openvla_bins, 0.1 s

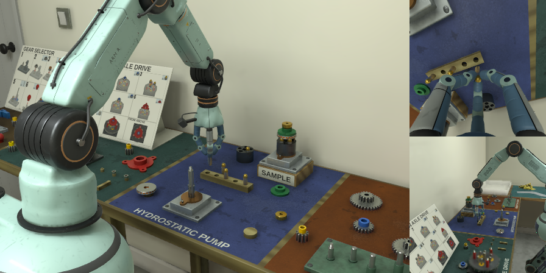R 15 45 1399, 4 92 39, -4 -38 92, 8, tips 0 -11 147, 10 6 146, -11 7 147. Base. Camera 657, -3 -93 -38

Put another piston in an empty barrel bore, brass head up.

139 118 136 128 128 128 0 128 128 128 128 128 128 128 128 128 128 128 128
